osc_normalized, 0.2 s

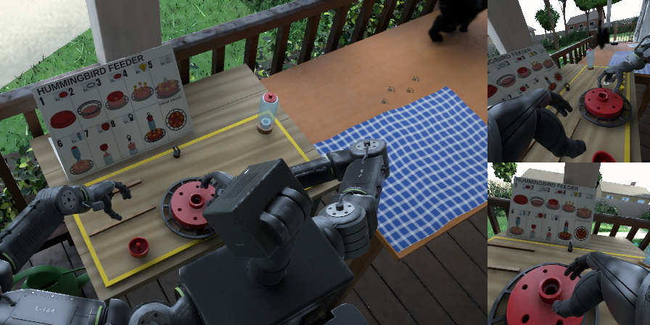R 449 -107 85, 16 51 -85, 96 -27 1, 45, tips 13 11 105, 20 69 105, 5 69 105, -8 34 55, -18 33 50. L 470 128 173, -32 -39 -87, -77 64 0, 50, tips 13 -8 104, 20 -71 105, 5 -70 105, -8 -34 55, -18 -33 50. Base. Camera -196 277 1281, 47 -36 -81, -51 -85 8

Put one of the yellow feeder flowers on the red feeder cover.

[-0.117, -0.223, 0.018, -0.055, 0.009, 0.198, -0.01, -0.002, -0.001, 0.005, 0.000, 0.000, 0.000, 0.000, 0.000, 0.000, 0.000, 0.000, 0.006, 0.000, 0.000, 0.000, -0.002, -0.001, 0.001, 0.000, 0.000, 0.000, -0.24, 0.000, 0.000, 0.000, 0.000, 0.000, 0.000, 0.000, 0.000, 0.000, 0.000, 0.000, 0.000, 0.000, 0.000, 0.000, 0.000, 0.000, 0.000]
